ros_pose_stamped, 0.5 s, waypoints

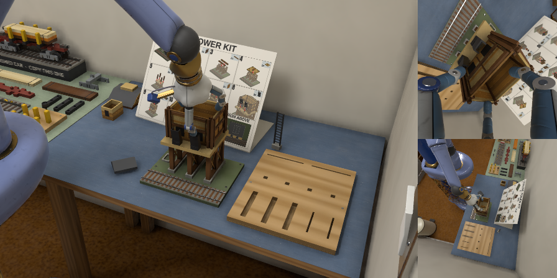R 401 -357 190, 45 8 -89, 87 17 46, 88, tips 0 -52 147, 44 26 146, -45 27 146. Base. Camera -429 -750 733, 76 33 -56, 41 -91 1
pose: {position: {x: 0.4009, y: -0.3567, z: 0.1898}, orientation: {x: 0.619, y: 0.749, z: 0.179, w: 0.156}}
gripper: {position: 0.0880}
thumb: {thumb_x: 0.0000, thumb_y: -0.0522, thumb_z: 0.1467}
index: {index_x: 0.0445, index_y: 0.0261, index_z: 0.1464}
middle: {middle_x: -0.0448, middle_y: 0.0268, middle_z: 0.1460}
base: {forward: 0.0000, left: 0.0000, turn_left: 0.000}

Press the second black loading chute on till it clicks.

pose: {position: {x: 0.4000, y: -0.3558, z: 0.1996}, orientation: {x: 0.620, y: 0.749, z: 0.182, w: 0.146}}
gripper: {position: 0.0820}
thumb: {thumb_x: 0.0000, thumb_y: -0.0555, thumb_z: 0.1470}
index: {index_x: 0.0448, index_y: 0.0262, index_z: 0.1464}
middle: {middle_x: -0.0381, middle_y: 0.0109, middle_z: 0.1465}
base: {forward: 0.0001, left: 0.0000, turn_left: 0.000}
